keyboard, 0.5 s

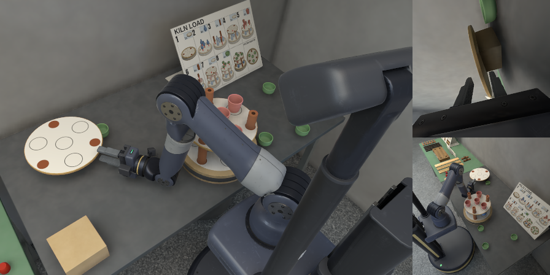R -272 901 688, -96 0 28, 0 100 0, 36. Base. Camera 974, 5 75 65, 100 -7 0

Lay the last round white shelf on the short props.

> a62 w17 q1 x15
